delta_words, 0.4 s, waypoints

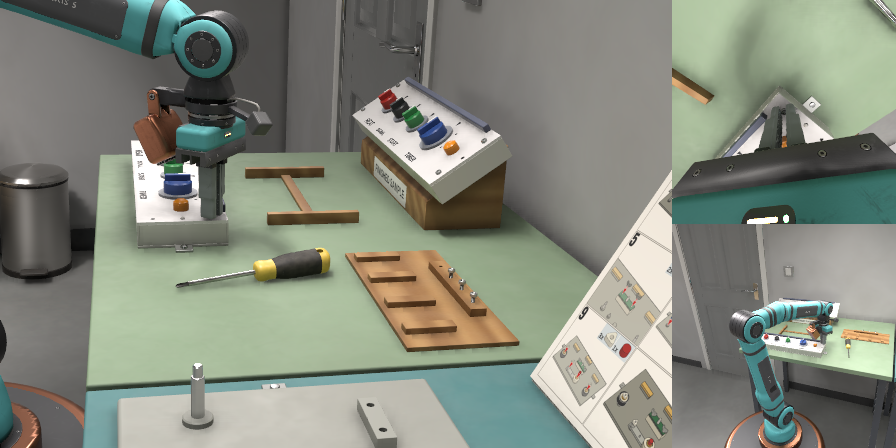R -155 396 1262, 0 100 0, -39 0 -92, 8. Base. Camera 448, 1 31 95, 100 -4 0

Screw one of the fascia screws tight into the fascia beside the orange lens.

R right 0 cw 6 close 7 B500500500
